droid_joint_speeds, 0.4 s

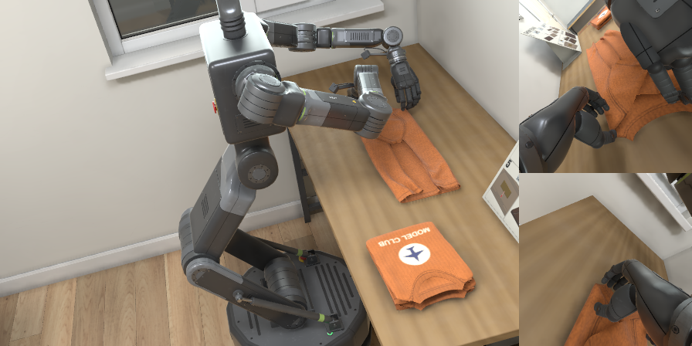R joints 60 -8 -89 69 68 -48 -16, 357 236 44, 0 0 -100, 1 100 0, 40, tips 15 19 124, 21 74 126, 4 74 125, -12 74 122, -28 77 109. L joints 53 36 -56 59 97 -74 -82, 515 235 42, 0 -1 -100, -1 100 -1, 40, tips 15 -19 125, 21 -74 125, 4 -74 125, -13 -74 122, -28 -76 109. Torso joints 329. Base. Camera -73 -1500 1174, 3 81 -59, 97 -17 -19

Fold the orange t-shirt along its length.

[-0.02, -0.01, -0.01, -0.02, -0.01, 0.02, -0.02, 0.58, 0.000, 0.000, 0.000, 0.000, 0.000, 0.000, 0.000, 0.000, 0.000, 0.000, 0.000, 0.000, 0.000, 0.000, 0.000, -0.01, -0.01, 0.00, -0.02, 0.00, 0.01, -0.02, 0.58, 0.000, 0.000, 0.000, 0.000, 0.000, 0.000, 0.000, 0.000, 0.000, 0.000, 0.000, 0.000, 0.000, 0.000, 0.000, 0.000, 0.000, 0.000, 0.000]
